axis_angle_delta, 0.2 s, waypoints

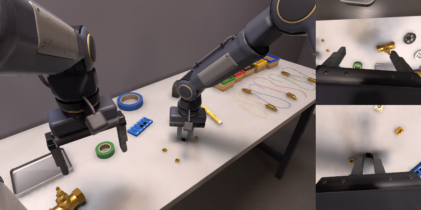R 560 -146 15, 14 -2 -99, 51 86 5, 23. L 437 164 205, 0 0 -100, 0 100 0, 110. Camera 100 189 540, 73 -38 -57, -47 -88 -3

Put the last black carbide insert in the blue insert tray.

right position: 0.0 0.0 0.0; gripper: 1.9
left position: 0.0 0.0 0.0
